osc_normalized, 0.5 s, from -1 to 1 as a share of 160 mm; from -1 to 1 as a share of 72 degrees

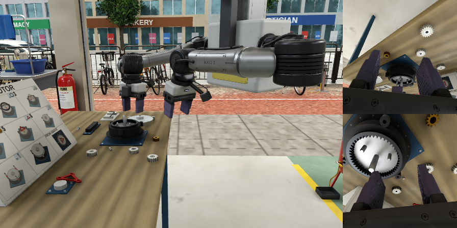R 478 -127 137, 5 2 -100, -46 89 -1, 54. L 420 103 170, 2 -25 -97, 100 9 0, 60. Base. Camera 880 806 399, -51 -82 -27, -85 53 -1

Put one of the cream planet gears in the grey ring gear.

[0.175, 0.570, -0.276, -0.016, 0.036, -0.205, -0.15, -0.001, 0.000, 0.003, 0.000, 0.000, 0.000, -0.27, 0.000, 0.000, 0.000]
